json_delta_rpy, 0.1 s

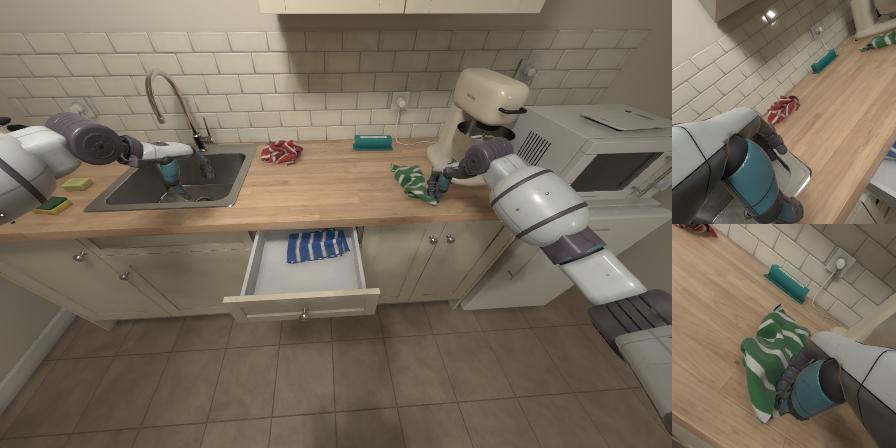R 824 -432 932, 0 0 -100, 100 4 0, 0, tips 22 51 154, 29 75 154, 6 65 156. L 793 363 1057, 16 -6 -98, -89 41 -17, 72, tips 22 -12 154, 30 -104 155, 6 -104 155. Base. Head -5 45. Camera 195 -7 1448, 70 -6 -71, -9 -100 0

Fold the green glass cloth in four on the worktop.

{"right": {"position": {"x": 0.1, "y": 0.1, "z": 4.3}, "rotation": {"roll": 0.2, "pitch": -0.1, "yaw": 0.2}}}
